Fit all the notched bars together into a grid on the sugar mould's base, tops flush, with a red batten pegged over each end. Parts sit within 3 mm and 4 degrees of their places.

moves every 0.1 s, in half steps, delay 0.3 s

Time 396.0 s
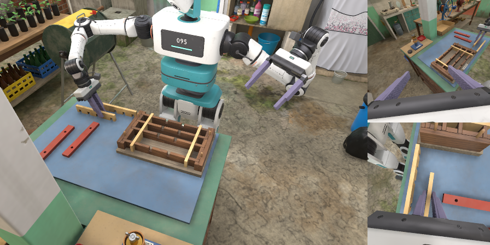C543 R404699482530595490468500405011e378623562 L570625425435564459446500584128e632649482

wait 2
R503480497501502502500
R509460494500504500500
R530446480500512500500e498486484
R552442463500524500500e497482472
R568452451500538500500
R574464445500548500500
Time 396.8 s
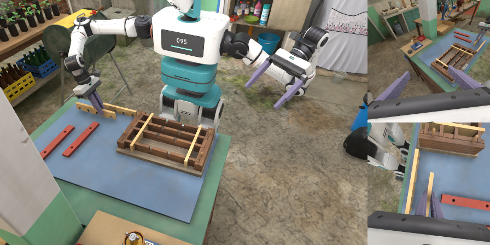C543 R406694481529595489465500406011e377622563 L570625425435564459446500584128e632649482

R574472445500554500500
R574476445499556498500
R574478445498556499500
R573480446498554499500
R573480446499554498500
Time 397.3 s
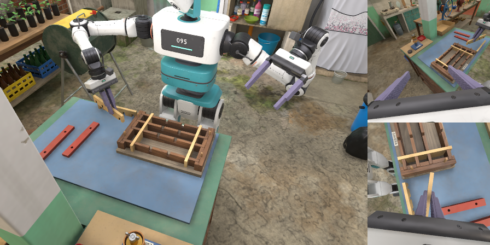C543 R425683467521595479430500429011e377619550 L570626425435564459446500584128e632649482

R573478446500556500500e535482396
R571478448500556500500e546478393
R572480450500556500500e555478396
R572482450498556499500
R573484448498554501500
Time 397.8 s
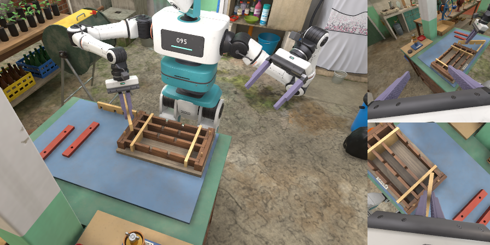C543 R444677453510595471405500468011e383617525 L570625425435564459446500584128e632649482

R577490447500550500500
R577502449499542498500
R562522459498526499500
R541540475498514501500
R517544487
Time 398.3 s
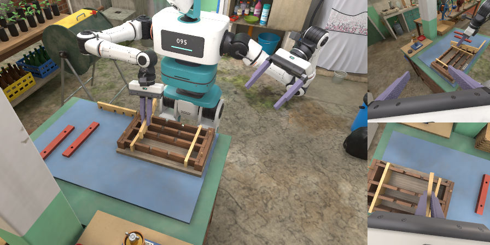C543 R467673437492595470403499523011e404612496 L570625425435564459446500584128e632649482

R505536497
R501522502
hold
hold
hold
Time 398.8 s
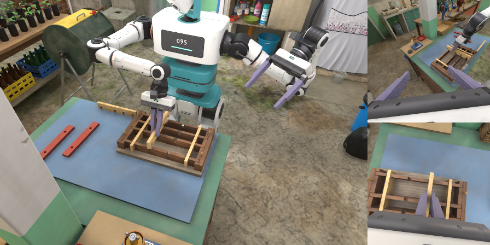C543 R474683432489595470405499533011e415616488 L570626425435564459446500584128e632649482

R498504501499500498500
R498510501
R500514500
R500514500
R500518500
R500522500
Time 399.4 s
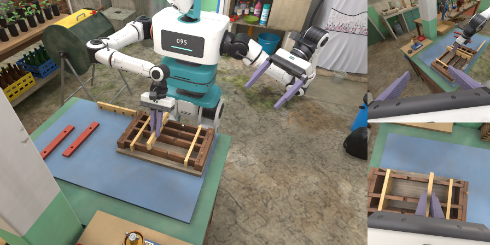C543 R474684432490595470405500532011e414618488 L570626425435564459446500584128e632649482

R500518500
R500512500
R500510500
R500512500
R501516502
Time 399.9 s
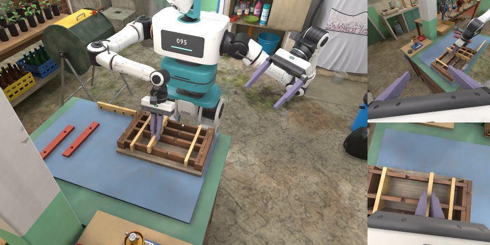C543 R474689432490595470405500532011e415620488 L570626425435564459446500584128e632649482

R501520502
R500518500
R500514500
hold
hold
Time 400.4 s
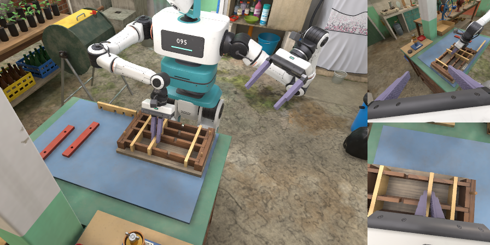C543 R474693432490595470405500533011e415622488 L570626425435564459446500584128e632649482

R501504502
hold
R500500500
hold
hold
hold
R500500500500500500510
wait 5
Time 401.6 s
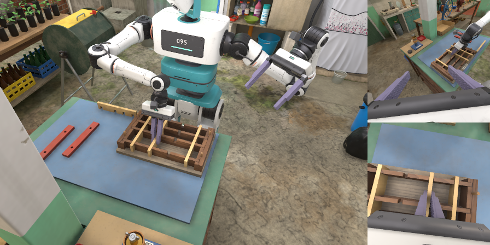C543 R474694432490595470405500532011e415623488 L570625425435564459446500584128e632649482

R500476500
R499450502
R489436513503494497500
R477438529506484498505
R464454545512470499500
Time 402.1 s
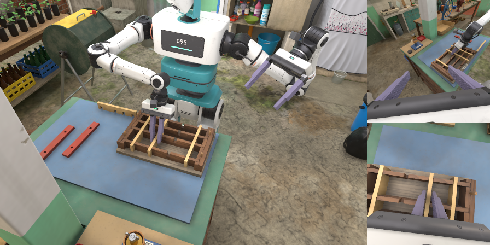C543 R474691432490595470405500532021e415622488 L570626425435564459446500584128e632649482

R454474560518456497500
R451490565520448499500
R451500565523446500500
R450504563523446502500
R448508563522446505500
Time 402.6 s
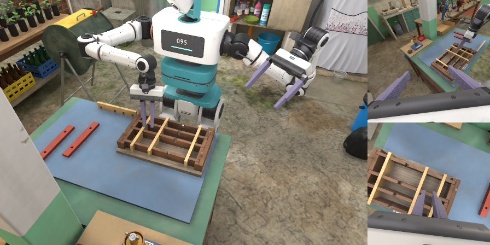C543 R465678444499598478400500506026e403616496 L570626425435564459446500584128e632649482

R447508564520444507500
R445508564519444509500
R444508562518446512500
R444506562518446514500
R444506560517446516500
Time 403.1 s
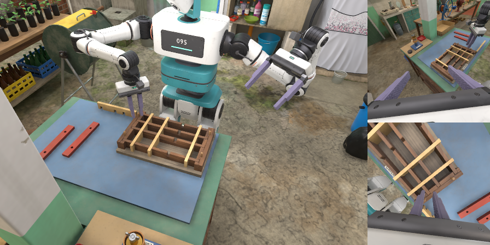C543 R451680461501600498411500454026e392616509 L570625425435564459446500584128e632649482

R443508558515446517500
R440508561513446517500e481492536
R436510564511450518500e475494548
R441518559507464513500e477500554
R453524548504480507500
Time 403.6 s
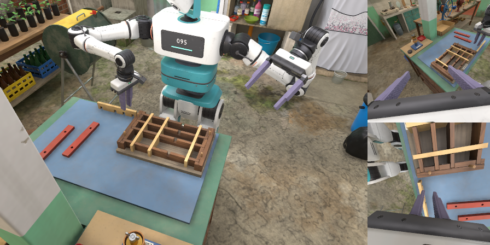C543 R435682479484598510446500416026e387616517 L570625425435564459446500584128e632649482

R472530528501490504500
R490532511
R501520502
hold
R500502500
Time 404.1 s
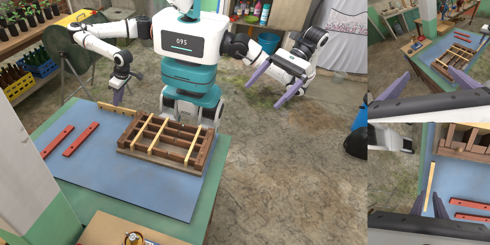C543 R422688491474596508468500405026e381617531 L570625425435564459446500584128e632649482

hold
hold
hold
R500508500500502500500
R500520500
R500530500
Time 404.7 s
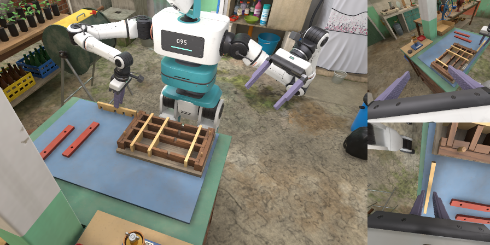C543 R422690491474596509468500405026e381618531 L570625425435564459446500584128e632649482

R500534500
R500532500
R500524500
R500512500500500500500
hold
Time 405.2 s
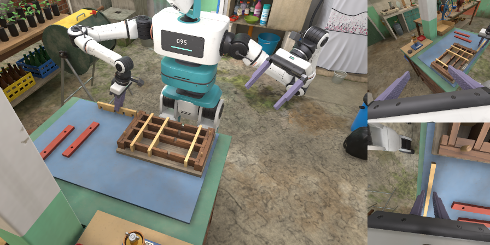C543 R422696491474596509467500405026e381621530 L570625425435564459446500584128e632649482

hold
R502500499500500500474
hold
R500500500
hold
hold
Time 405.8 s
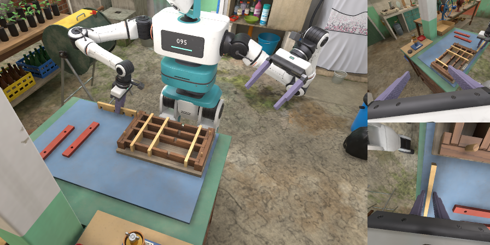C543 R422699491474596509467500406026e381622530 L570625425435564459446500584128e632649482

hold
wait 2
R500478500
R502452499500498500500
R510428491500490500500
R520412482500480500500
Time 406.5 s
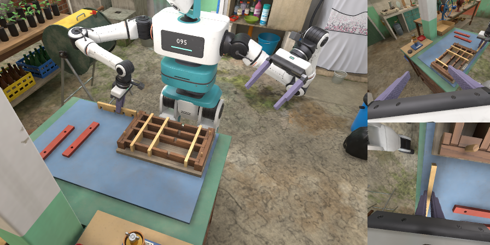C543 R422699491474596509467500406011e381622530 L570626425435564459446500584128e632649482

R541416468502466499500e521442453
R561432455502454501500e534436431
R574458445501446502500e547454419
R581480439500444500500e551476420
R585492436499444498500
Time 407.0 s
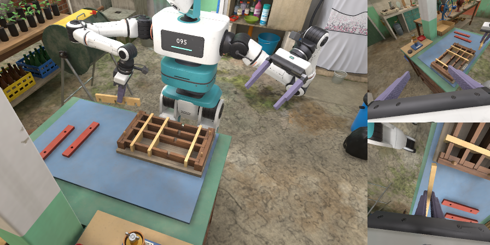C543 R429678486473596504487500401011e383612525 L570625425435564459446500584128e632649482

R586500436499442498500
R587504438499442498500
R588504435498444499500
R587504438498444499500
R587502438498444499500
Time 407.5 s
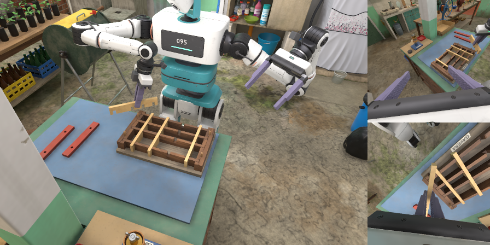C543 R452674469474596490541501409011e398606503 L570625425435564459446500584128e632649482

R584502441499446498500
R582504443500448500500
R586506440498452499500
R589508439498458499500
R577514447498472499500
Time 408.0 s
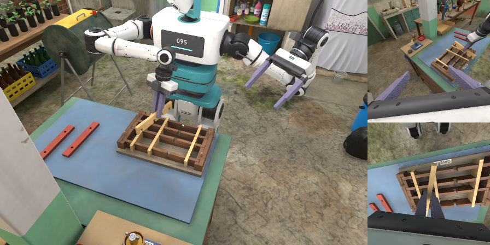C543 R477675452484596478582501442011e414607489 L570626425435564459446500584128e632649482

R558522460499486498500
R529528478499494498500
R508530492
R500520500
hold
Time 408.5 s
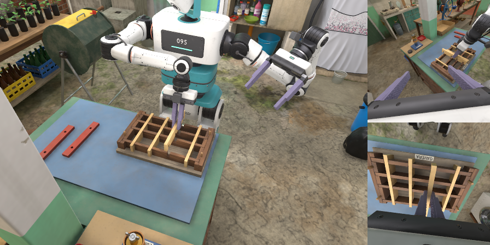C543 R497679439491596474595500467011e431610481 L570626425435564459446500584128e632649482

hold
hold
R500504500499502502500
R499510498
R500512500
R498514501
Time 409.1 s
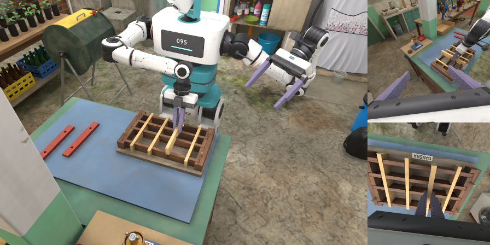C543 R497683438491596474595500468011e432612481 L570625425435564459446500584128e632649482

R498520501
R500522500
R502518499
R500512500
R500510500
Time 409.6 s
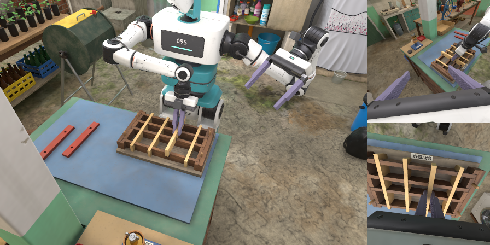C543 R497687438490596473594501467011e433614480 L570625425435564459446500584128e632649482

R500512500
R500516500
R500520500
R500518500
R500514500
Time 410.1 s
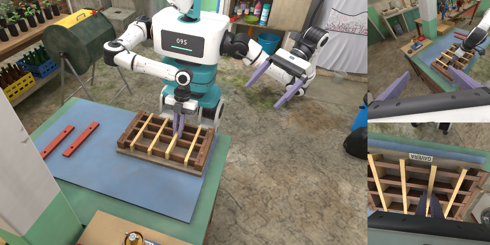C543 R497691438490596473594501467011e433616480 L570625425435564459446500584128e632649482

hold
hold
R500504500500500500510
hold
hold
hold
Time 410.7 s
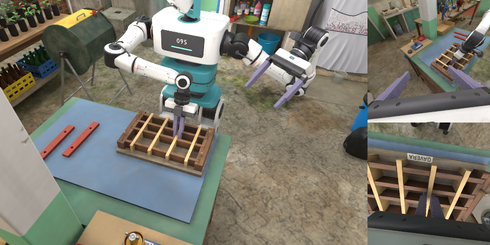C543 R497694438490596473594500467011e433618480 L570625425435564459446500584128e632649482

hold
hold
R500474500
R498450501
R492446502
R480452501500500500525
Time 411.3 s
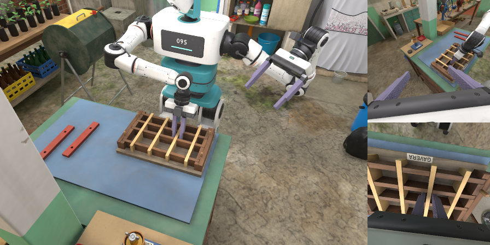C543 R497695438490596473594500467021e433618480 L570625425435564459446500584128e632649482

R449462501
R419476505500502500500
R398488506
R389496504498502501500
R388500505
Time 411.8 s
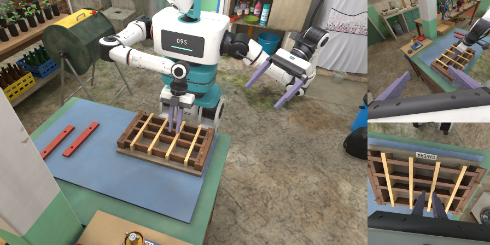C543 R491682438490596473594500467021e427611482 L570626425435564459446500584128e632649482

R386502507499500502500
R386504507
R386504505499502502500
R386504505
R386504505498502501500
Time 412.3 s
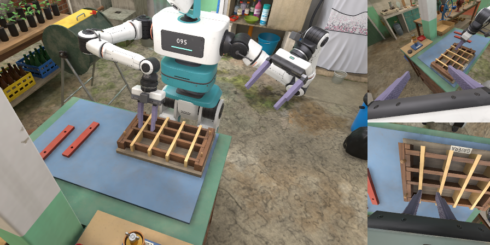C543 R461681440490595472594500466046e403610497 L570625425435564459446500584128e632649482

R386504505498502501500
R386504505499502502500
R386504505499502502500e468498568
R388504507
R388504505499502502500
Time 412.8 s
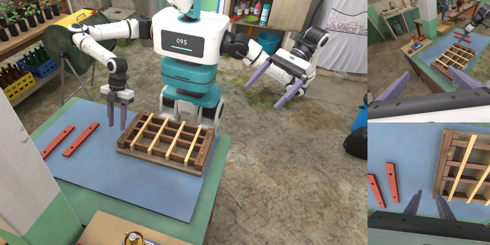C543 R429682441489595470594499465046e386613518 L570625425435564459446500584128e632649482

R392508506
R410514505498500501500
R433520503
R463528501
R490530501
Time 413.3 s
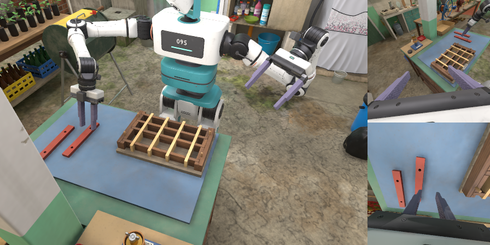C543 R398683443488594469593500464046e380614534 L570625425435564459446500584128e632649481

R500520500
R500508500
hold
hold
R501522502
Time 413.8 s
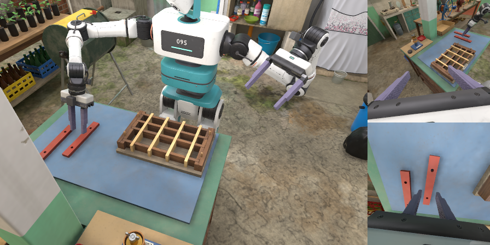C543 R388690444488594468593500464046e379617538 L570626425435564459446500584128e632649481

R502546501499502502500
R500550500
R500538500500500500500
R501528502
R500522500
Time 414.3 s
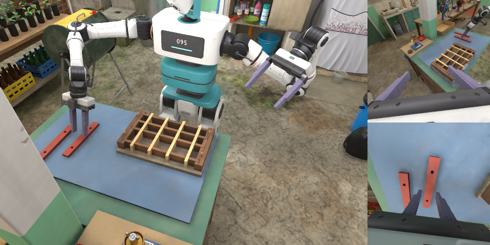C543 R388695444487594468593501463046e379619537 L570625425435564459446500584128e632649481

R500514500
hold
hold
R500498500500500500460
R500498500500500500460
